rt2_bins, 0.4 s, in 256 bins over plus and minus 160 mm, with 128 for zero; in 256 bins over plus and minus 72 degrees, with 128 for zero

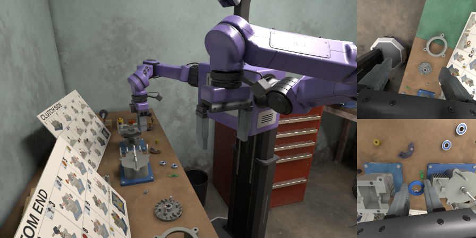R 399 -221 154, 0 0 -100, 10 99 0, 31. L 419 330 318, 0 0 -100, 99 -17 0, 94. Base. Camera 743 671 534, -49 -80 -34, -85 52 -1

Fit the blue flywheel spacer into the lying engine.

0 135 137 130 128 128 128 255 128 128 128 128 128 128 0 128 128 128
